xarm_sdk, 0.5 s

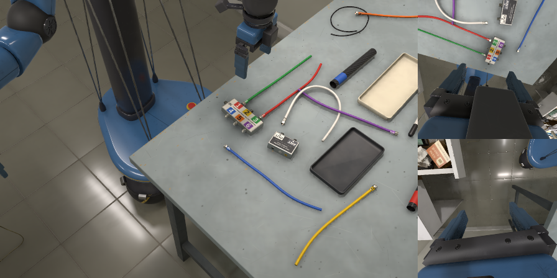R 242 -703 160, 0 0 -100, 0 100 0, 94. L 510 -87 206, 0 0 -100, 0 -100 0, 94. Base. Camera 876 -720 932, -35 44 -83, 79 61 -1
right.set_servo_cartesian([242.4, -703.5, 160.0, 180.0, 0.0, -180.0])
right.set_gripper_position(850)
left.set_servo_cartesian([509.9, -86.5, 205.6, -180.0, 0.1, 0.0])
left.set_gripper_position(850)
base.move(0.0, 0.0, 0.0)

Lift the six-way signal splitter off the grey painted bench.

right.set_servo_cartesian([242.6, -703.6, 152.7, 180.0, 0.0, -180.0])
left.set_servo_cartesian([510.0, -86.7, 198.3, -180.0, 0.0, 0.0])
base.move(0.0, 0.2, 0.0)
